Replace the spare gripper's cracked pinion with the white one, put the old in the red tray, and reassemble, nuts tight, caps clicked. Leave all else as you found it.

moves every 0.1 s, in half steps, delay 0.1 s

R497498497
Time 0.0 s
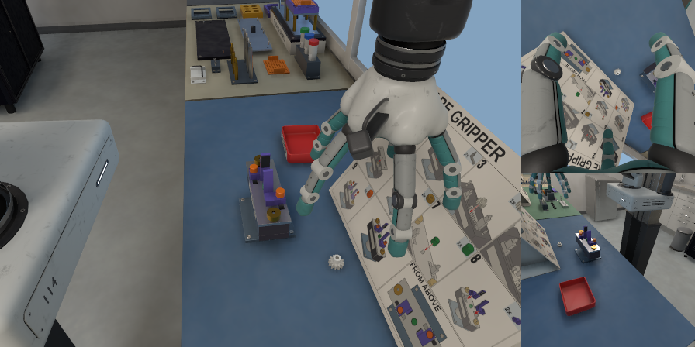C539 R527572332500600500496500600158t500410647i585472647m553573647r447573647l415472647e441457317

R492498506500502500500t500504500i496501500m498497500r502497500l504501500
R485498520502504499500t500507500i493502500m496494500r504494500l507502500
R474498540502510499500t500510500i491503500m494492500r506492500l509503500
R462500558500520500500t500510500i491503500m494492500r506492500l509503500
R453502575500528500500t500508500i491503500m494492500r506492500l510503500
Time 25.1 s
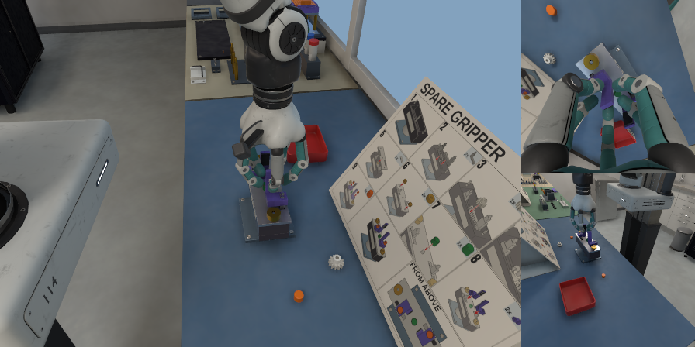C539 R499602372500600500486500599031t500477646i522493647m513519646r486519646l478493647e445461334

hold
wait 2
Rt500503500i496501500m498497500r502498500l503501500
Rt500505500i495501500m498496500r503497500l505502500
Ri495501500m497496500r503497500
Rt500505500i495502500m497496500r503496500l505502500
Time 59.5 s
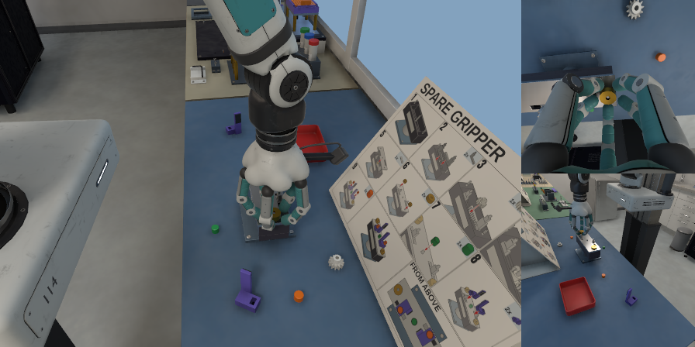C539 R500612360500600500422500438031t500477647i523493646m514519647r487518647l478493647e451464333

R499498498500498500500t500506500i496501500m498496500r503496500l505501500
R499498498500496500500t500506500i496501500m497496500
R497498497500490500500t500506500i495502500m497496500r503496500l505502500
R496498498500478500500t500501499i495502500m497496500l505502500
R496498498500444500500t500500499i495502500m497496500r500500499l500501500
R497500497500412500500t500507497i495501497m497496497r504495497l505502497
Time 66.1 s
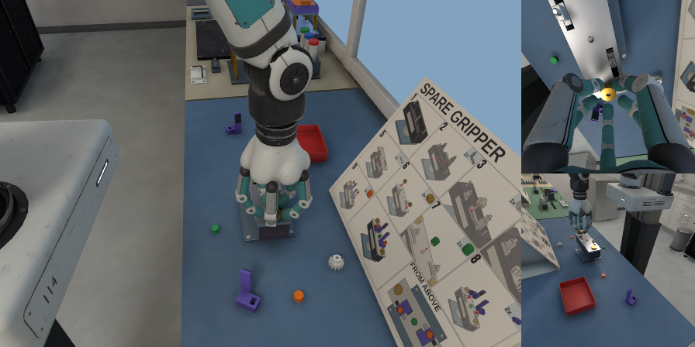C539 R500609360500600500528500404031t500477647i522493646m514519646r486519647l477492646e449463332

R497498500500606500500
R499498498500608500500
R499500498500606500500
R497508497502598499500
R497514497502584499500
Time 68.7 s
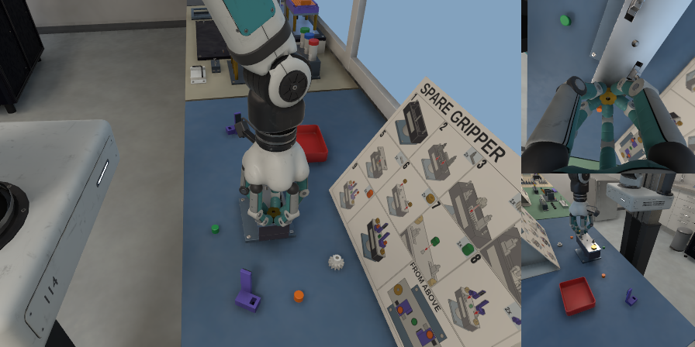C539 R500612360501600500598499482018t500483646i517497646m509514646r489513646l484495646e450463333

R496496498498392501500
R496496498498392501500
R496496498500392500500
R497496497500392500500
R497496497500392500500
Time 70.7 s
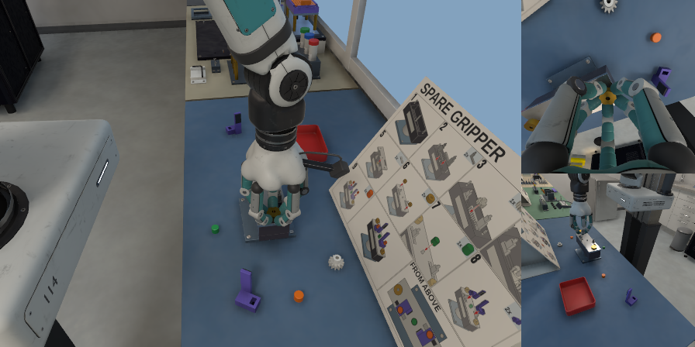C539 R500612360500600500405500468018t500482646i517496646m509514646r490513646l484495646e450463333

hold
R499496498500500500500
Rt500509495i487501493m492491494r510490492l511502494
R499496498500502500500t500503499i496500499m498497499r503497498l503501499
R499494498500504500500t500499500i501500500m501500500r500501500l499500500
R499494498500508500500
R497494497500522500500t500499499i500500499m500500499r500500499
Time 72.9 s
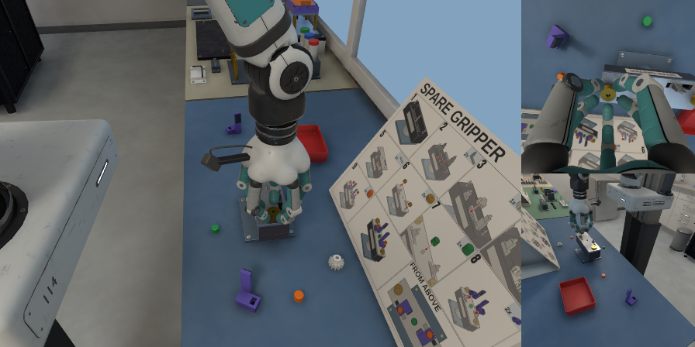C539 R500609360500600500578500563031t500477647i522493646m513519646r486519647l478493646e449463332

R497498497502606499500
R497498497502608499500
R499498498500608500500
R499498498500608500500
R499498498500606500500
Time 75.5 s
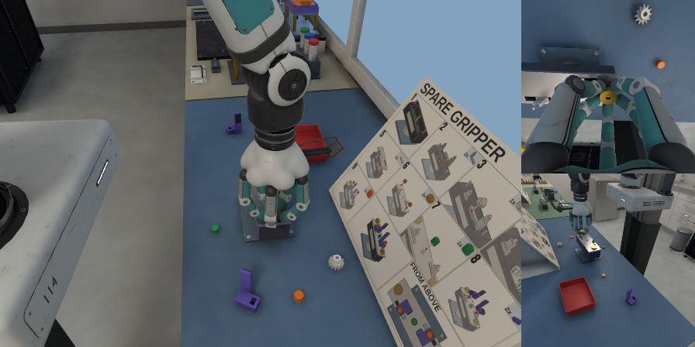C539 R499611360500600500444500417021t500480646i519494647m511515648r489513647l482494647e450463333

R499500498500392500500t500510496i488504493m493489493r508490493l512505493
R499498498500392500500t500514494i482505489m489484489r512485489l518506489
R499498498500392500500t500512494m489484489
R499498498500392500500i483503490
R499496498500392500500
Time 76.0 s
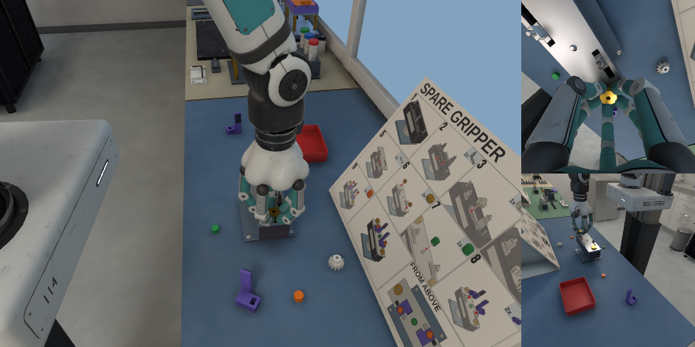C539 R500611360500600500539500408018t500483646i518496646m509515646r490512646l484494646e450463333

R497496500500394500500l516506490
R497498500500394500500
R497498500500392500500
R496496498500392500500
R496496498500392500500
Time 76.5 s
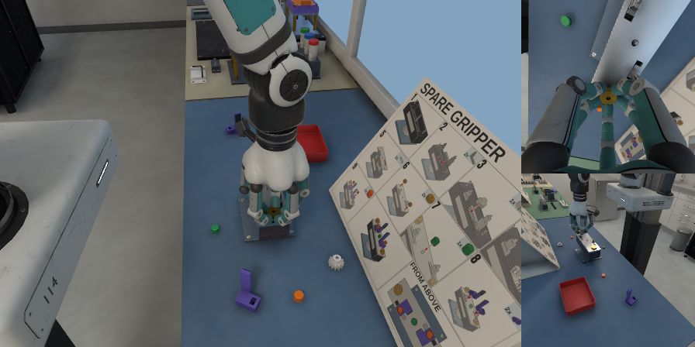C539 R500611360500600500598500482018t500483646i517496646m509515646r490512646l484495646e450463333

R496498498500392500500
R496496498500392500500
R496496498500392500500i484501491m490483489r513487489
R496498498500392500500
R496496498500392500500
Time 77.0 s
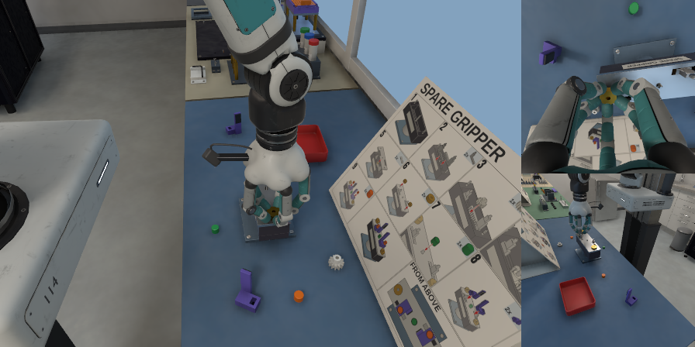C539 R500611360500600500568499573018t500483646i517496646m509515646r490512646l483495646e450463333

R495496497500392500500
R495496497499392498500
R495496497499392498500
R495496497500394500500
R496496495498394501500
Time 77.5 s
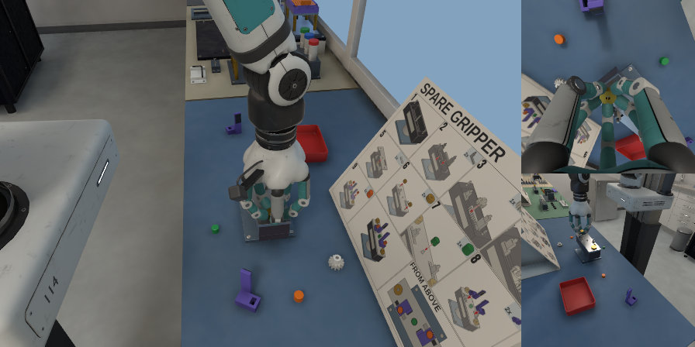C539 R500611360501600500476500597018t500482646i517496646m509514646r490512646l483495646e450463333

R496496495498392501500
R496496495500392500500
R496496495500392500500
R497496497500392500500
R497496497500392500500
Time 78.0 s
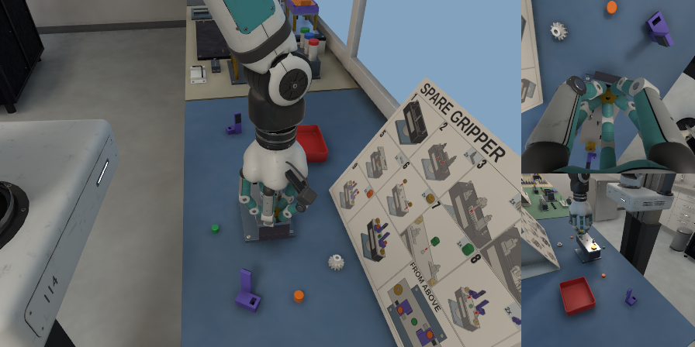C539 R500611360500600500406500533018t500482646i517496646m509514646r490512646l483495646e450463333

R499496496500392500500
R499496496500420500500
R499496496502462499500
hold
hold
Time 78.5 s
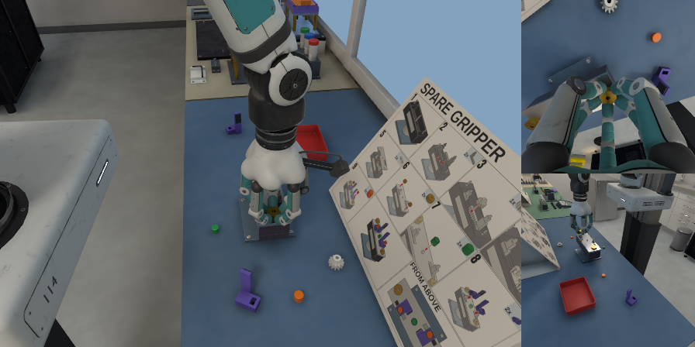C539 R499611360500600501405500468018t500482646i517495646m509514646r490512646l483495646e450463332

Ri485502492m490485490r513488490l516504491
R499496498500504500500t500506497i493501497m495493496r506494496l508502496
R497496497500506500500t500499500i499500500m500499500r500499500l500501500
R499494496500510500500i500500499m500501500r499500500l499500500
R500492497500520500500i500500499r500501500
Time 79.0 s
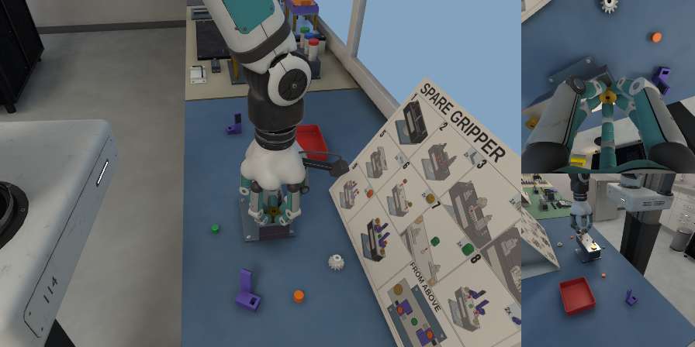C539 R499611360500600501404500471021t500480646i518495646m510515647r489513647l481494647e450463332

R499488498500552500500t500500499i501500499m500500499r500501499l500500499
R499486498500586500500t500499499i502499500m501501499l500500499
R497490497500604500500t500497500i503499500m502502499r499501499l498499499
R497494497500606500500t500498500m502502500
R499498498500606500500m502502500r498503500l497499500
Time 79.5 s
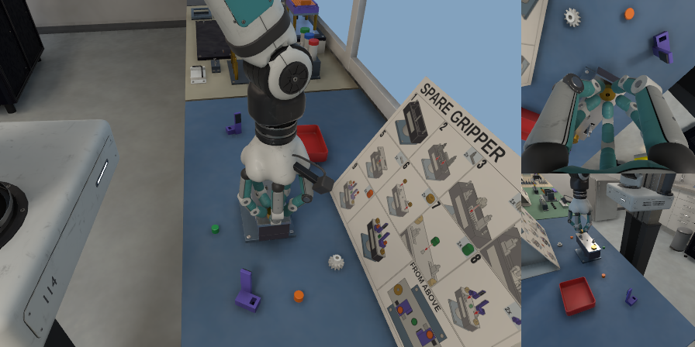C539 R500609360500600500410500544026t500478646i521494646m512517646r488515646l480494646e448462331

R499498498500608500500t500499501i501499501r498503501l498499501
R499498498500608500500m501501501
R497498497500608500500m501501501r499502501
R499498498500606500500
R499498498501606502500
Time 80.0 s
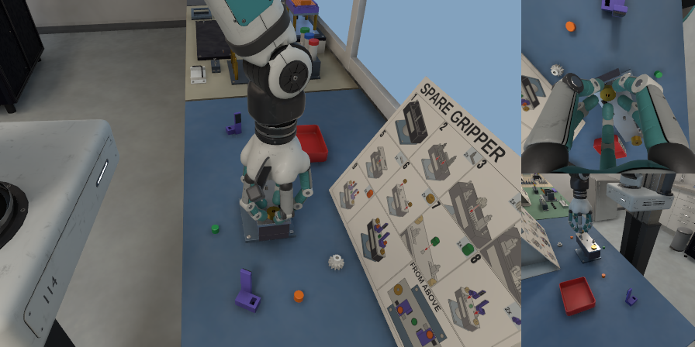C539 R500609360500600500487500599030t500477647i522493647m513519647r486518647l478493647e448462332

R499498498502608499500
R497498497502608499500
R496498498500606500500
R499498498501606502500
R499498498500608500500
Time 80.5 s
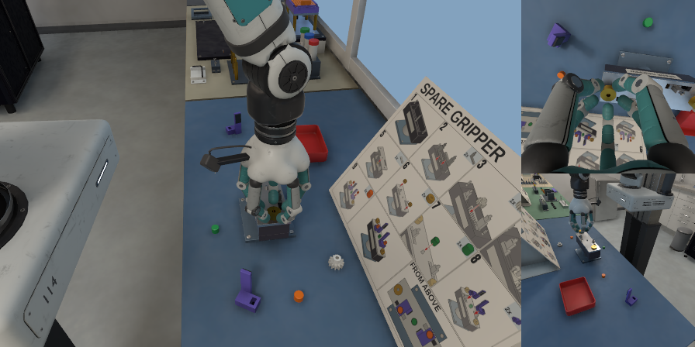C539 R499609360500600500576500565030t500477647i522493647m513519647r486518647l478493647e448462332

R499498498500608500500
R499498498502608499500
R499498498502606499500
R497498497500606500500
R497498497501608502500
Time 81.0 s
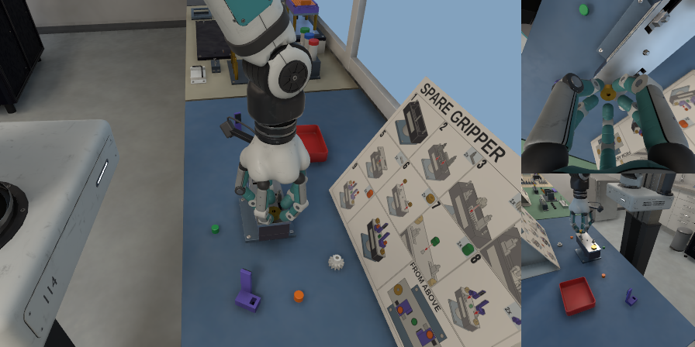C539 R500609360500600500596500472030t500477647i522493647m513519647r486518647l478493647e448462332

R499500498503608500500
R499498498502606499500
R497498497500606500500
R497498497500608500500
R499498498500608500500
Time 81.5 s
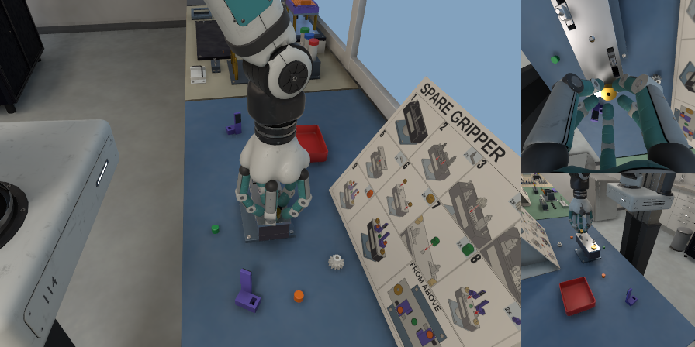C539 R500609360500600500529500404030t500477647i522493647m513519647r486518647l478493647e448462332

R499498498500606500500
R499498498500606500500
R499500498500606500500
R499508498502598499500
R497514497502584499500
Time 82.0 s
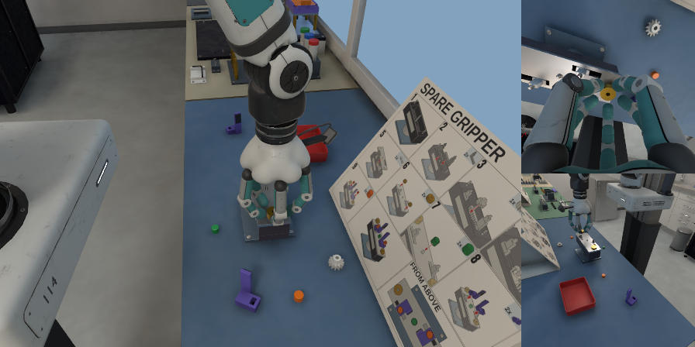C539 R500609360500600500438500422030t500477647i522493647m513519647r486519647l478493647e449463332

R497510497500552500500
hold
hold
hold
R499498498500498500500t500504500i497501500m498497500r502497500l503501500
R499498498500494500500t500505500i495501500m497495500r503496500l505502500
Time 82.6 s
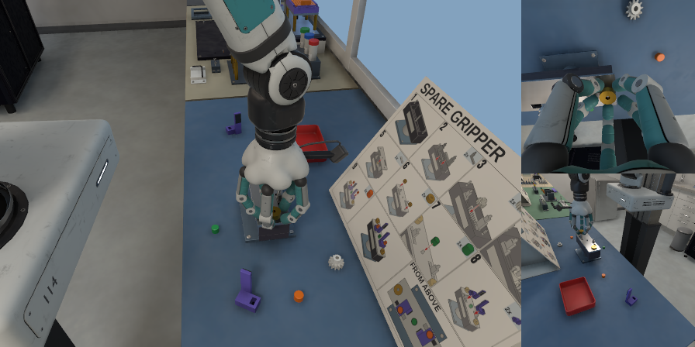C539 R500611360500600500422500438030t500477647i522493647m513519647r486518647l478493647e450463333

R499498498500488500500t500506500i495501500r504496500l505502500
R497498497500478500500t500501500i495501500m497495500r504495500l505502500
R497500497500446500500i495502500m498497500r501499500l505502500
R497500497500412500500t500505497i495501497m497496497r503496497l505502497
R496500498500396500500t500511495i489503493m494491493r507490493l511504493
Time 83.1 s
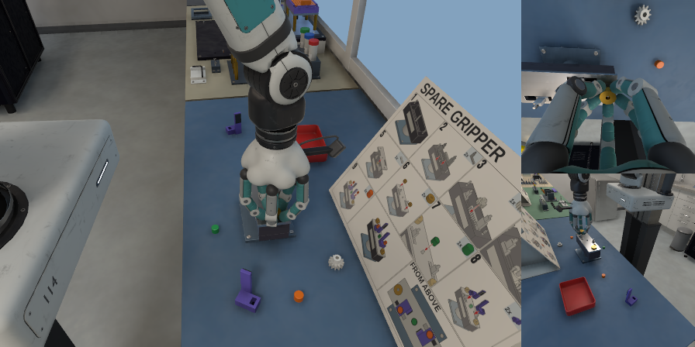C539 R500611360500600500444500417022t500480647i517495648m510515648r489515648l483494648e450463333

R496500498500392500500t500515492i483505489m490485489r511485489l517506488
R497498497500392500500t500515492i482505489m490484489l517507489
R497496497500392500500r510485490
R497496497500392500500
R497496497500392500500t500514493
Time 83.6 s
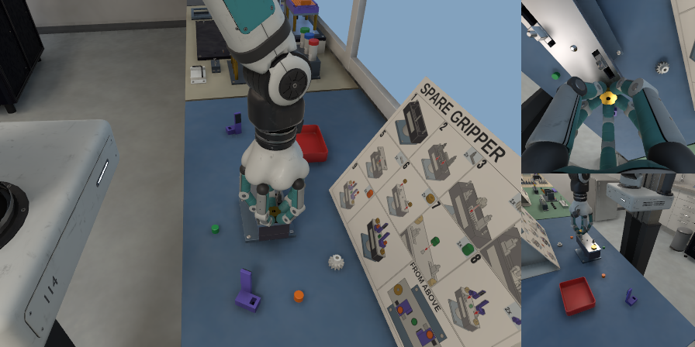C539 R500611360500600500539500408019t500482646i517495646m509515646r490514646l485494646e450463333

R497496497500394500500
R499496498500394500500
R499496498500392500500i482504489m492483489r509485490l515507490
R497496497500392500500
R497496497500392500500
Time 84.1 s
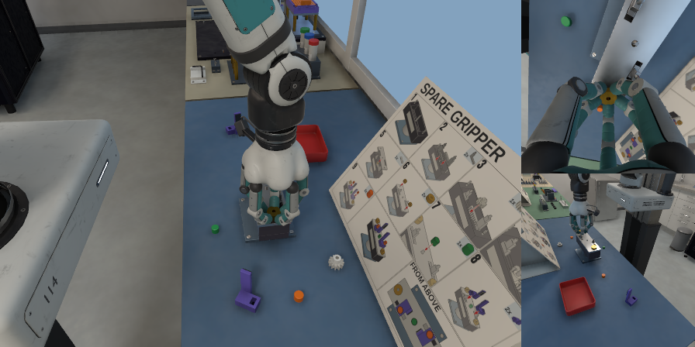C539 R500611360500600500598500482019t500483647i517495646m509515646r490514646l484495646e450463332

R497496497500392500500
R496496498500392500500
R496496498499392498500
R497496497499392498500
R497496497500392500500
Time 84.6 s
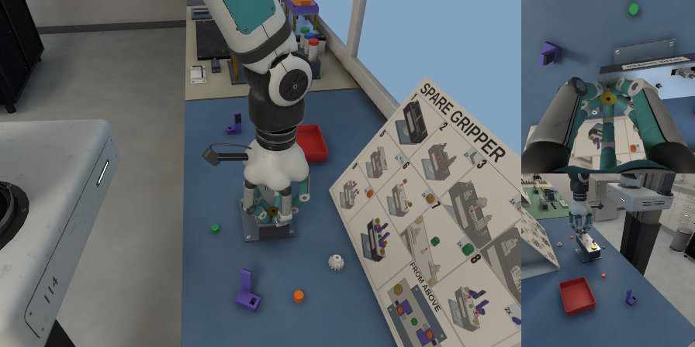C539 R500611360501600500568499573019t500483647i516495646m509515646r490514646l484495646e450463332

R497496497500392500500
R497496497500392500500
R496496498499392498500
R496496498499392498500i483504490m493482490r509484490
R497496497500392500500
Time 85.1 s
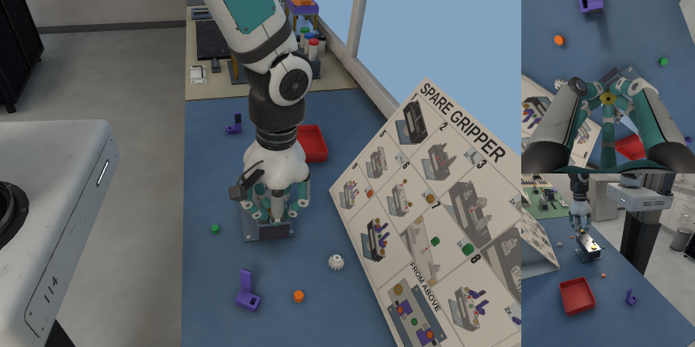C539 R500611360501600500476500597019t500482647i516495646m509514646r490514646l484495646e450463332

R497496497500392500500
R497496497500394500500
R497496497500394500500
R497496497500392500500
R497496497500392500500
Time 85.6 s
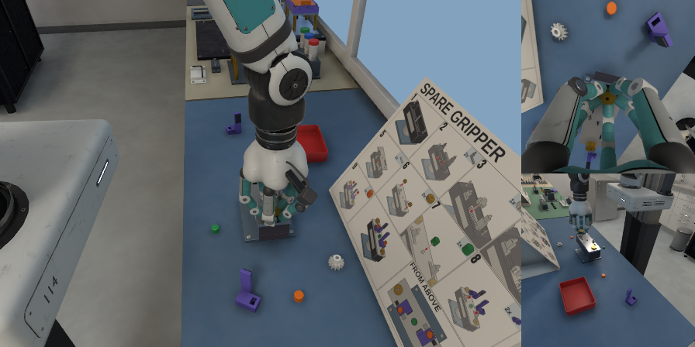C539 R500611360500600500406500533019t500482647i516495646m510514646r490514646l484495646e450463332

R497496497500392500500
R497496497500420500500
R497496497500462500500
hold
hold
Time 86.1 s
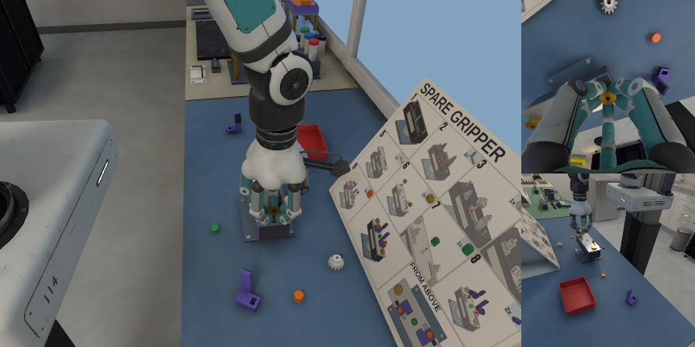C539 R500611360500600500405500468019t500482647i516494646m510514646r490514646l484495646e450463332

R497496497500502500500t500510494i488504493m495488493r506489493l512504493
R497494497500506500500t500503498i496501498m498496498r502497498l504501498
R497494497500510500500t500499500i501500500m500501500r500501500l499500500
R499492498502520499500
R499486498502552499500m501501500r499500500
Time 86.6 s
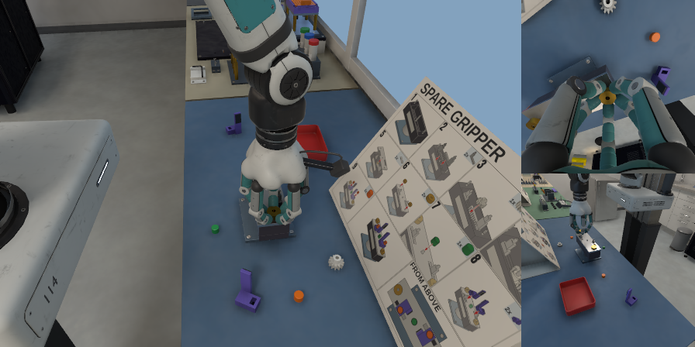C539 R500611360500600500404500473022t500480647i517493647m510515647r490516647l482494647e450463332

R497484497500586500500t500500499i501500499r499500499l500500499
R497490497500604500500t500497499i503499499m502502499r498502499l497499499
R499496498500606500500t500496500i504499500m503504500r497503500l495498500
R499498498500606500500l496498500
R499498498500608500500
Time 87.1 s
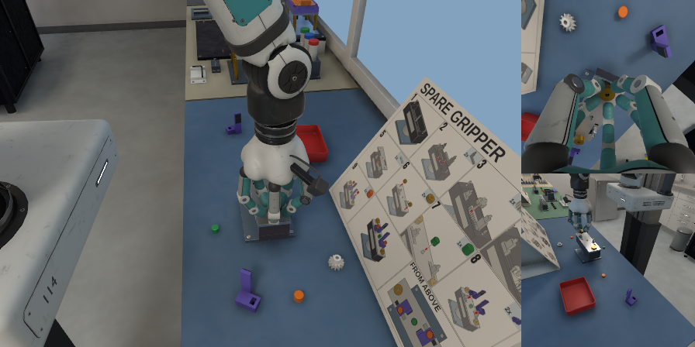C539 R500608360500600500415500552028t500477647i521493646m513518646r487518646l478493646e448462331

R497498500500608500500
R497498500501608502500l500500501
R499498498501606502500
R500498497500606500500i501500501
R499498498500608500500
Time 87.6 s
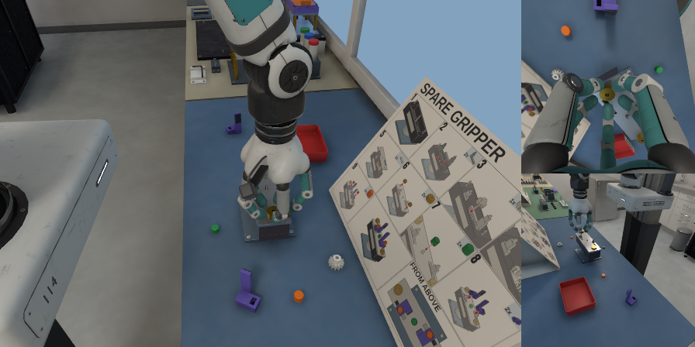C539 R500608360500600500497500600031t500477647i521493646m514519647r486519647l477492647e448462331

R499498498500608500500
R497498497500606500500
R497498497502606499500
R499498498502608499500
R499498498500608500500
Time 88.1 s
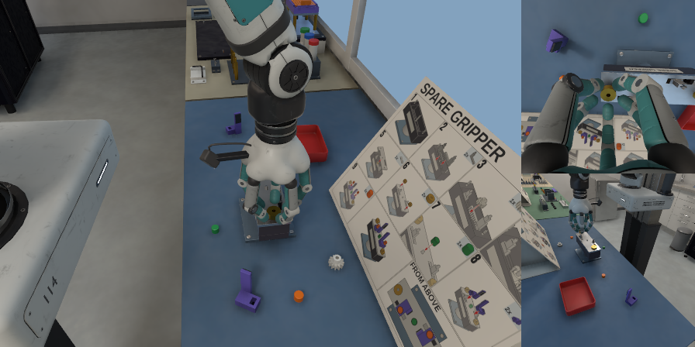C539 R500608360501600500582499557031t500477647i523493647m514519647r486519647l477493647e448462331

R499498498501608502500
R499498498500606500500
R497498497500606500500
R497498497500608500500
R499498498502608499500
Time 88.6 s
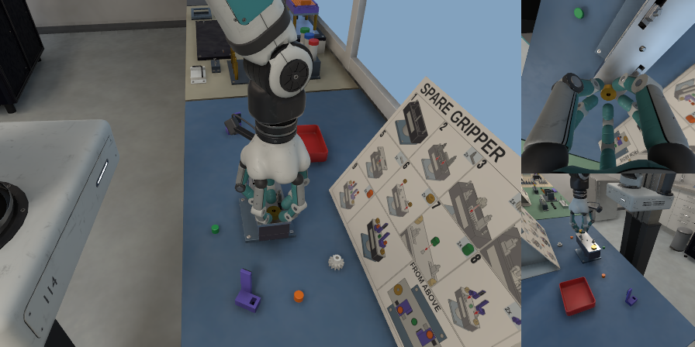C539 R499608360500600500593500463031t500477647i523493647m514519647r486519647l477493647e448462331

R499498498502606499500
R499498498500606500500
R497498497500608500500
R499498498500608500500
R499498498502606499500
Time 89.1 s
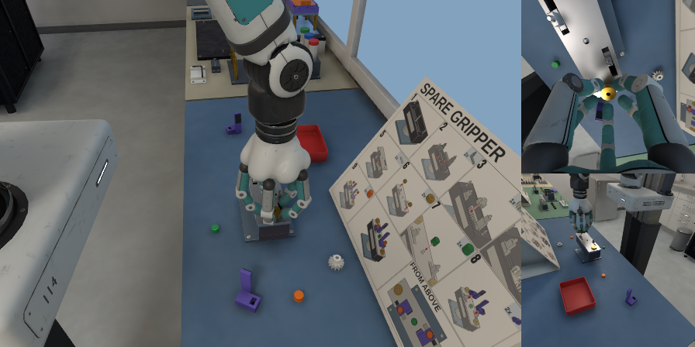C539 R500608360500600500519500402031t500477647i523493647m514519647r486519647l477493647e448462332

R499498498502606499500
R497500497500606500500
R497508497501598502500
R499514498500584500500
R499510498500552500500
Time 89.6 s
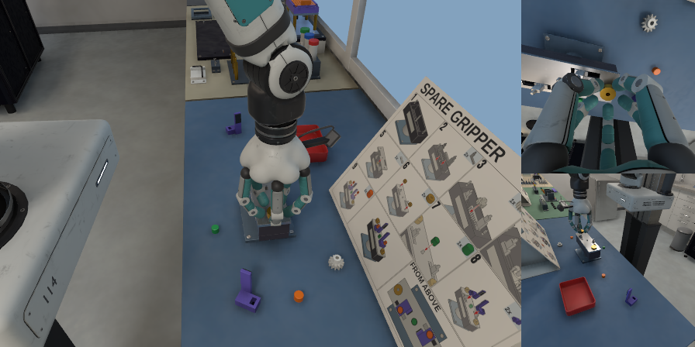C539 R500610360500600500432500426031t500477647i523493647m514519647r486519647l477493647e450463332

hold
hold
hold
R497498497500498500500t500504500i496501500m498497500r502497500l504501500
R497500497500494500500t500506500i494502500m497496500r503496500l506502500
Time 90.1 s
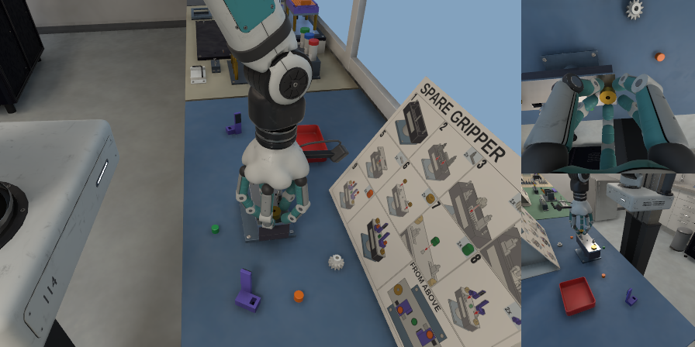C539 R500611360500600500422500437030t500478647i522493647m513519647r487518647l478493647e450463332

R499500498500488500500t500506500m497496500r503496500
R499498498500478500500i494502500m497495500r503496500l506502500
R497498497500446500500t500500499i499500499m497495500r503496500l501500499
R497498497502414499500t500503499i496500498m499498499r501498499l503501498
R497500497502400499500t500508496i490503494m495494495r505494495l510504494
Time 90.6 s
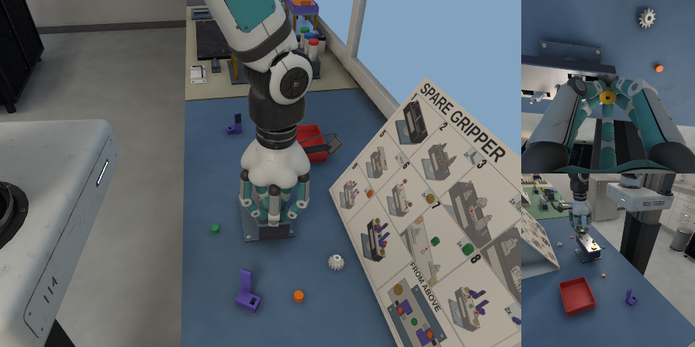C539 R500611360500600500452500412020t500481647i519495648m510514648r489514648l482494647e450463332

R499500498500396500500t500513493i483505490m492489491r509489491l516506491
R497498500499394498500t500515492i479506488m489485489r512486489l519506489
R496496498500394500500i480504489
R497496497500394500500l518504490
R497498497500394500500i480503489
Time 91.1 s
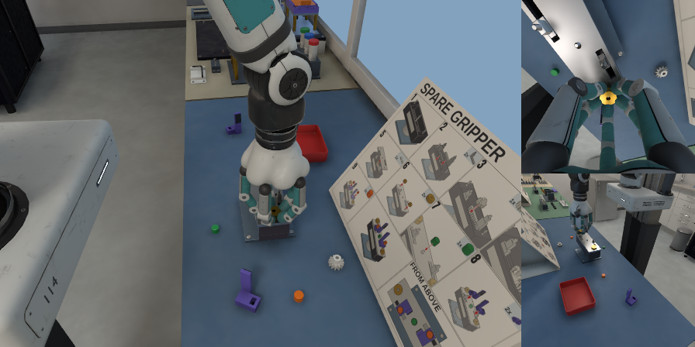C539 R500611360500600500546500411018t500483647i517496647m510514646r490513646l484496646e450463332

R497496497500396500500
R497496497500396500500
R496498498500394500500
R496498498500394500500
R496498498500396500500i479502489r512486490l518503490
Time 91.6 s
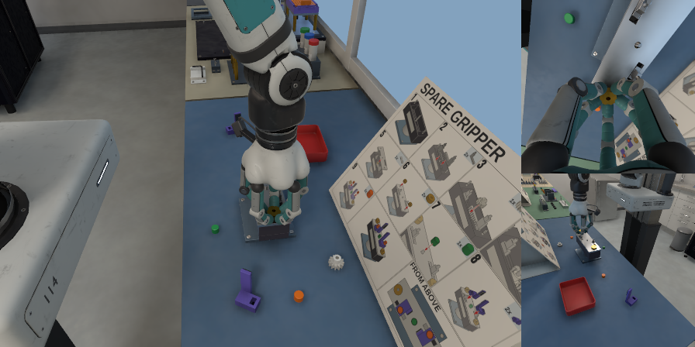C539 R500611360500600500599500488018t500483646i517496647m510514646r490513646l484496646e450463332

R497498497500396500500
R497498497500394500500
R497498497500394500500
R497498497499394498500l519502490
R496498498499396498500
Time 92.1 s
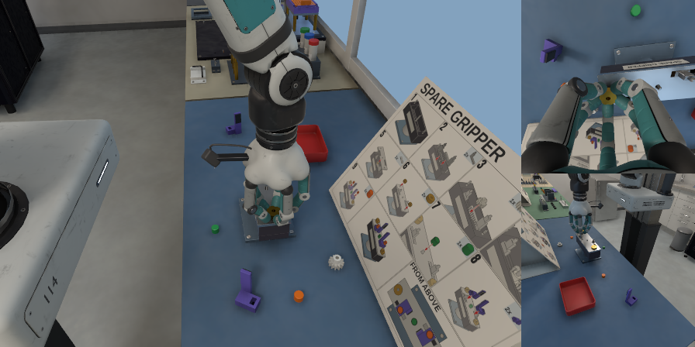C539 R500611360500600500566500575018t500483647i517496647m510514646r490513646l484496646e450463332

R496498498500396500500
R497498497500394500500
R497498497500394500500
R497498497500396500500
R497498497500396500500m489486490r512487490l519501490
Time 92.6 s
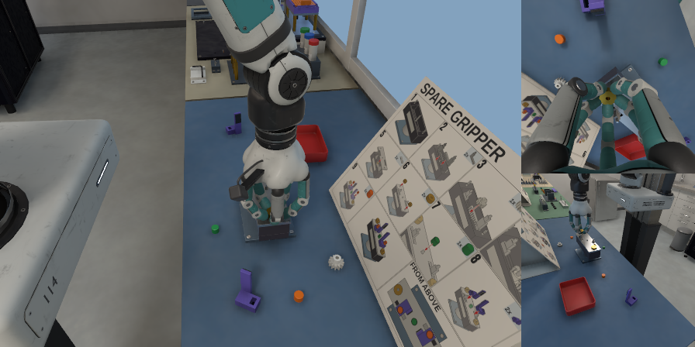C539 R500611360500600501476500597018t500483647i517496647m510513646r490513646l483495647e450463332

R497498497499394498500
R497498497499394498500
R497498497500402500500
R497498497500438500500
hold
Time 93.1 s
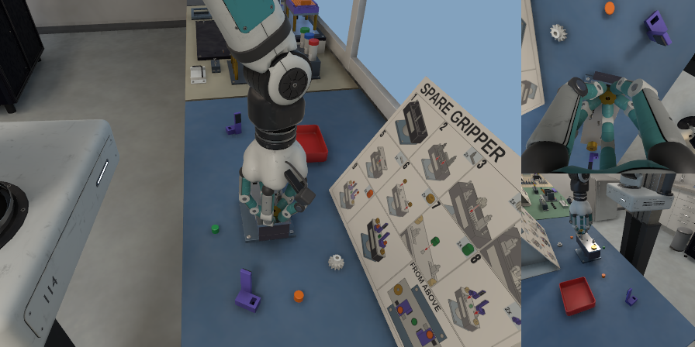C539 R500611360500600500411500546018t500483647i517496647m510513646r490513646l483495647e450463332

R497498497500496500500
Ri479501488m489487490r513487490l520501489
hold
hold
R497490497
R497484497
